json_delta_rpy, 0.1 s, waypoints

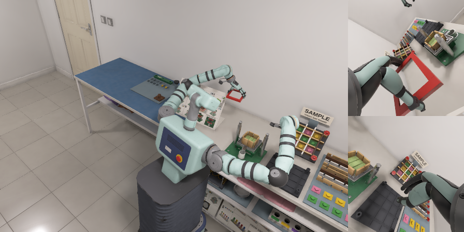R 460 -402 311, -1 0 -100, 100 8 -1, 17, tips 13 24 105, 20 54 105, 5 54 105. L 626 58 311, 16 0 -99, -27 96 -4, 81, tips 12 20 98, 18 -99 99, 4 -98 102. Base. Camera -713 -724 1240, 54 58 -61, 74 -67 3

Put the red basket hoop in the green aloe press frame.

{"right": {"position": {"x": -0.8, "y": 1.5, "z": 1.0}, "rotation": {"roll": 0.1, "pitch": 0.0, "yaw": 0.0}, "thumb": {"thumb_x": 0.1, "thumb_y": -0.2, "thumb_z": 0.0}}, "left": {"position": {"x": -0.7, "y": 1.5, "z": 1.2}, "rotation": {"roll": -0.2, "pitch": -0.2, "yaw": 0.0}, "thumb": {"thumb_x": -1.0, "thumb_y": -4.9, "thumb_z": 1.9}, "index": {"index_x": 0.3, "index_y": 5.5, "index_z": 2.5}, "middle": {"middle_x": -0.3, "middle_y": 5.9, "middle_z": 1.2}}, "base": {"forward": 5.6, "left": -22.2, "turn_left": -0.5}}
